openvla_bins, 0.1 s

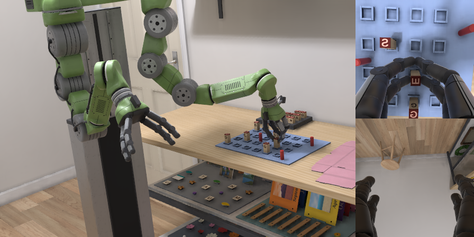R -69 72 1331, 52 79 -34, 77 -25 58, 126, tips 18 -74 147, 18 74 147, -18 74 147, -18 -74 147. L 404 69 1975, 31 84 45, 67 14 -73, 0, tips 18 6 146, 18 -6 146, -18 -13 146, -18 17 146. Base. Camera 1518, -10 -95 -28

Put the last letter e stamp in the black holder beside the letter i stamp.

128 128 128 128 128 128 255 128 128 128 128 128 128 128 128 128 128 128 128 128 126 128 128 128 128 0 128 128 128 128 128 128 128 128 128 128 128 128 128 128 128
